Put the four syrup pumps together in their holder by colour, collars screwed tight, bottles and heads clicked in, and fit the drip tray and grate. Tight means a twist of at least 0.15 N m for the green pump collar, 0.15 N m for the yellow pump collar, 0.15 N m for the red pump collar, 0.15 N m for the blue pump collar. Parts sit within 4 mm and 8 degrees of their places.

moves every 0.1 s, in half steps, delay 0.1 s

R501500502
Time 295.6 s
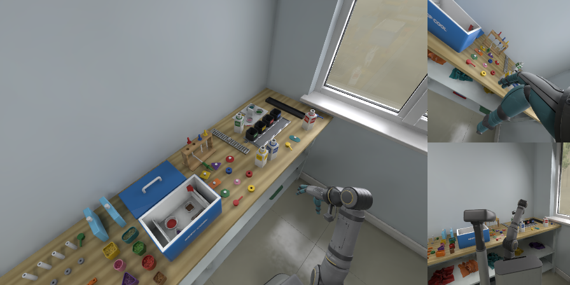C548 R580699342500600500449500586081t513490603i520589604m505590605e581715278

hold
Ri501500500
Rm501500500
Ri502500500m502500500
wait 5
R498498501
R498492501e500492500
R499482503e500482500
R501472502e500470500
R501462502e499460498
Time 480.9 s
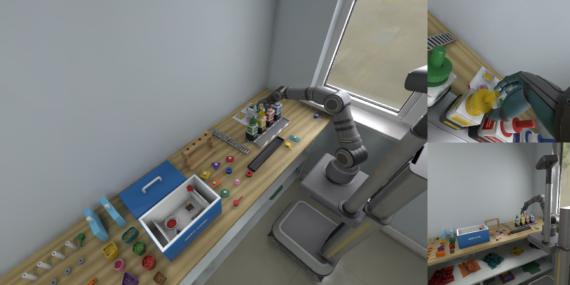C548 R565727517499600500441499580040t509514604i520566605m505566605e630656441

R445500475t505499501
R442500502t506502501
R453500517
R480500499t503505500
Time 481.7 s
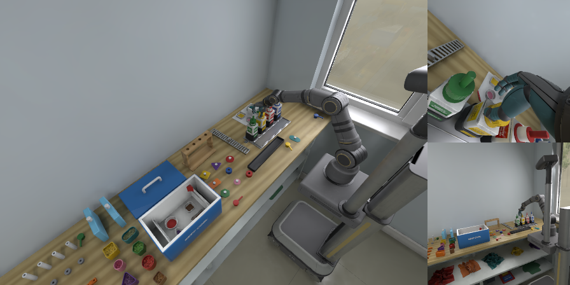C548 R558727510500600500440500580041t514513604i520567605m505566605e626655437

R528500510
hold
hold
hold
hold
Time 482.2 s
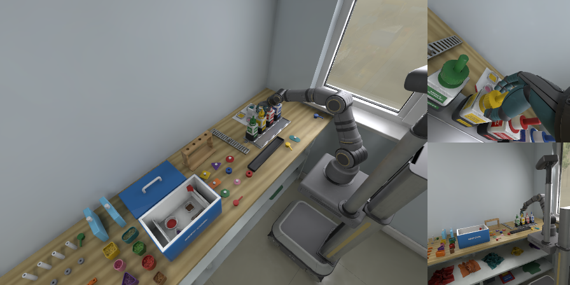C548 R563727512500600500440500580042t513512605i520567605m505567605e630653437

hold
R502500499
hold
hold
R500500500
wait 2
R500502500t500505500i500495500m500495500
hold
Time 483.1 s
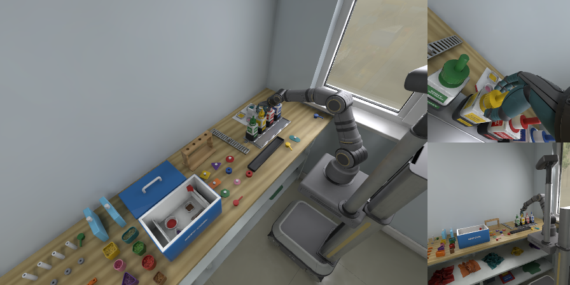C548 R563727511500600500440500580042t513512605i520566605m505567605e630653437

Rt500505500i500495500m500495500
R501502502500506500500t500505500i500495500m500495500
R503502501499534498500t500500499i500495500m501500500
R503502501499566498500t500503499i499498499m500498499
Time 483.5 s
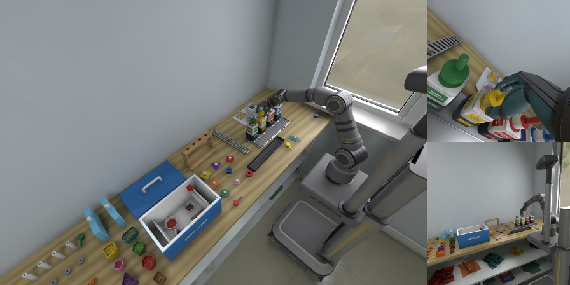C548 R563728511500600500442500582033t513516605i520561606m505562606e630653437

R502500499500590500500t501511498i499496499m500495499e434510460
R501498502502600499500t501519496i498492498m499490497
R503498501502602499500t502520495i499490498m500489497
R503498501502602499500i499489498
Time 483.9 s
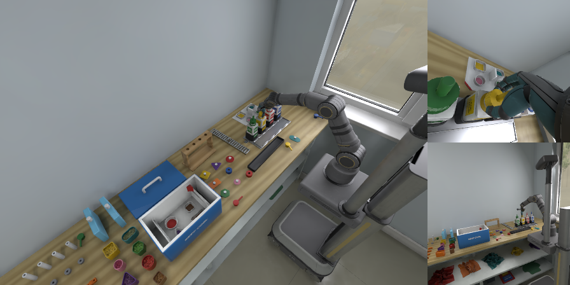C548 R563728511500600499491501600031t513518604i520561605m505562605e620654431

R503498501502602499500t501520495m500489497
R503498501502596499500
R502498499502566499500
R502498499500534500500
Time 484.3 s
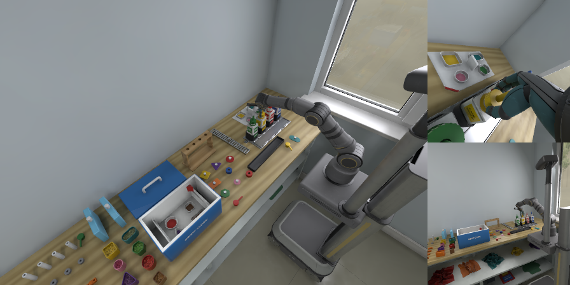C548 R563728512500600500549500587030t512518604i521560605m505561605e608664431

hold
R504498499t505520495
hold
R504498499500502500500
